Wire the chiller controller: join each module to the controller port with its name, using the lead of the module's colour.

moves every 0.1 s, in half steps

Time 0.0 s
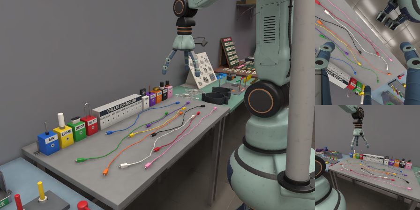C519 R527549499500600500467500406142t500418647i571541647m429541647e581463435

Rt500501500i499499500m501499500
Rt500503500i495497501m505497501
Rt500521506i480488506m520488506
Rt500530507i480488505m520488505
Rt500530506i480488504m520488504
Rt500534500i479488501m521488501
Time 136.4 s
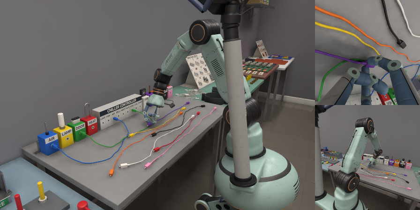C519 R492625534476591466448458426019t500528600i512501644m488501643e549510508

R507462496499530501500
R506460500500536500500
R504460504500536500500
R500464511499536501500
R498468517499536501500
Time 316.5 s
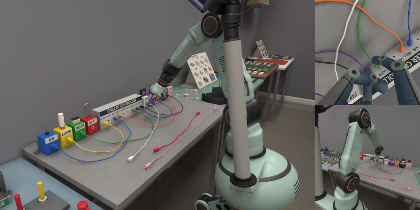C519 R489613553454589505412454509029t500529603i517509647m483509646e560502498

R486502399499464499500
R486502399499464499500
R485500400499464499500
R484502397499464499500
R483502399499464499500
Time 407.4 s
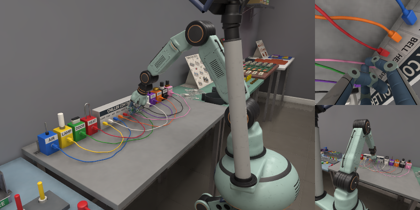C519 R465622559461588526427453550014t500528602i508497644m492497644e544511504

R479500513
hold
Ri485509496m515506495
Rt500500499
Rt500500498i486510496
Rm514507495
R496500504m514507496
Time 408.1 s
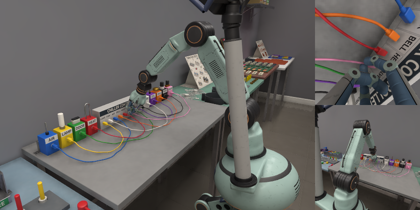C519 R463622559461589526427454550016t500528600i508495643m492495643e543511505

R503500500
R507500496
R510500493
R507500496
Rt500500503i486502494m514499493
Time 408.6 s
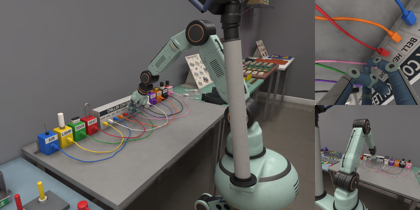C519 R465622558461588526427453550014t500528600i508503645m493503646e544510504

Ri486500493m515497492
Rt500499500
Rt500500498i505504499m496503499
Ri508505499m492505499
Ri508505499
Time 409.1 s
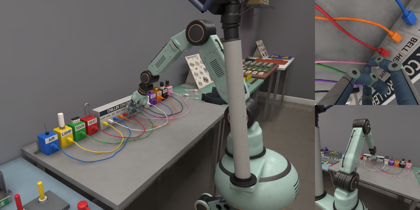C519 R466622558461588526427453550020t500528600i512506644m489505645e544510504

Ri508505499m492505499
Rt500500501i508505501m494504501
Rt500500502i503502502m497502502
Ri500501503m499501502
hold
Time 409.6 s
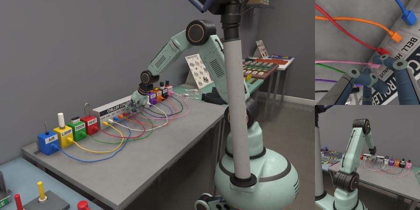C519 R466622558461588526427453550030t500528602i519510646m482509646e544510504

Ri497499501
hold
hold
R504484496t500472534i506504500m494504500
R511466491t500440543i516510500m484510500
R531450479499500499500t500431537i526515500m474515500
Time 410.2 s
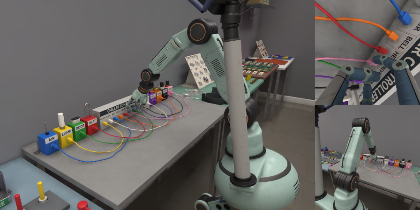C519 R466619558461588526427453550025t500518620i519511646m481511646e547508502

R547442468497500497500t500442516i524514500m476514500
R562446457498500496500t500468504
R571456451498500496500
R575462450498500496500t500495500
R575464450498500496500
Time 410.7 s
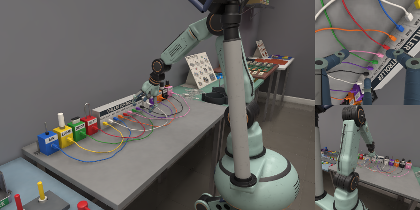C519 R483605546463589525426455550088t500448647i545526647m455526646e565498489

R575466450496500496500
R572468450
R556476462498500496500
R538484475
R517492488
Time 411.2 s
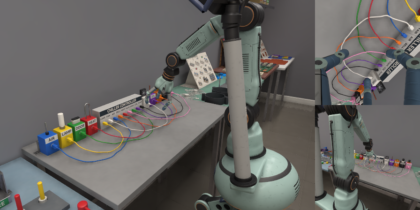C519 R499598535465590524425457551089t500448647i545526646m455526646e582495478

hold
hold
hold
hold
hold
